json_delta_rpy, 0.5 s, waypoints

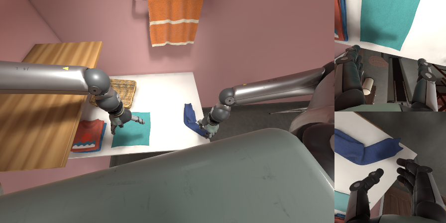R 305 -294 108, 2 2 -100, -90 -42 -2, 30, tips 0 -25 145, 23 23 147, 0 23 147, -23 23 147. L 391 126 229, 0 0 -100, 0 -100 0, 126, tips 0 76 145, 23 -74 147, 0 -74 147, -23 -74 147. Base. Camera 119 -16 798, 47 -11 -88, -24 -97 0

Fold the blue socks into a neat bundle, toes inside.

{"right": {"position": {"x": -31.3, "y": -10.0, "z": 2.3}, "rotation": {"roll": 0.1, "pitch": -0.7, "yaw": 14.1}, "thumb": {"thumb_x": 0.0, "thumb_y": -0.2, "thumb_z": 0.0}, "index": {"index_x": 0.0, "index_y": 0.1, "index_z": -0.1}, "middle": {"middle_x": 0.0, "middle_y": 0.1, "middle_z": -0.1}, "ring": {"ring_x": 0.0, "ring_y": -0.2, "ring_z": -0.1}}, "left": {"position": {"x": 0.2, "y": -0.4, "z": 0.1}}, "base": {"forward": 0.1, "left": -0.1, "turn_left": 0.0}}
